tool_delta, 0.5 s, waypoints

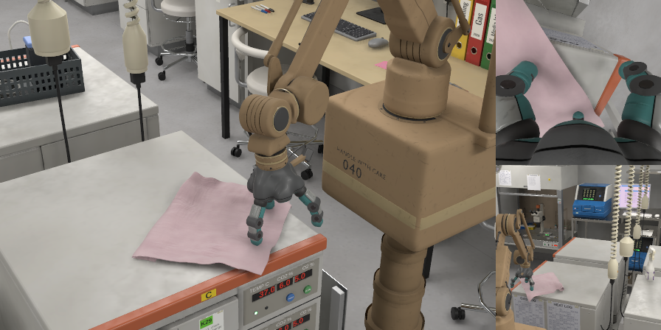R 61 767 1143, 14 99 -3, 30 -7 -95, 119, tips 0 -70 120, 60 35 120, -61 35 120. Camera 1957, 0 49 87, 100 0 0

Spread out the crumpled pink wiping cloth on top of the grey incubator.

R500499503500500500501t500500501i500501501m499500501
